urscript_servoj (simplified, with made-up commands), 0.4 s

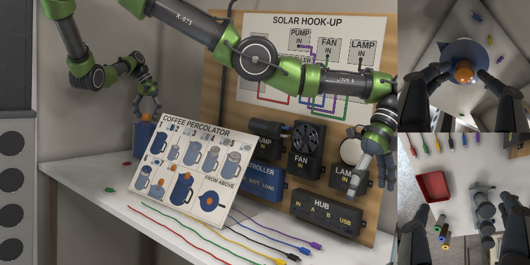R joints 42 59 31 -29 -117 -51, 542 -689 1061, 0 2 -100, 100 4 0, 126, tips 0 -75 146, 12 74 147, -12 74 147. L joints 33 29 75 40 -94 106, 611 458 1011, -1 1 -100, 68 -73 -1, 48, tips 0 34 145, 12 -31 146, -12 -32 146. Torso joints 761. Base. Camera -375 -1247 1382, 59 78 -22, 81 -59 7
right: servoj([0.7297, 1.0242, 0.5430, -0.5034, -2.0397, -0.8947])
right: rq_move(0)
right: set_thumb([0.000, -0.075, 0.146])
right: set_index([0.012, 0.074, 0.147])
right: set_middle([-0.012, 0.074, 0.147])
left: servoj([0.5786, 0.4986, 1.3115, 0.6963, -1.6456, 1.8522])
left: rq_move(158)
left: set_thumb([0.000, 0.034, 0.145])
left: set_index([0.012, -0.031, 0.146])
left: set_middle([-0.012, -0.032, 0.146])
set_torso([0.761])
set_base([0.000, 0.000, 0.0000])

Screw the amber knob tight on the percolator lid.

right: servoj([0.7266, 1.0256, 0.5426, -0.5027, -2.0420, -0.8900])
left: servoj([0.5112, 0.3635, 1.5147, 0.3147, -1.2396, 2.6897])
left: rq_move(176)
left: set_thumb([0.000, 0.028, 0.145])
left: set_index([0.012, -0.027, 0.146])
left: set_middle([-0.012, -0.028, 0.146])
set_base([0.000, 0.000, -0.0001])
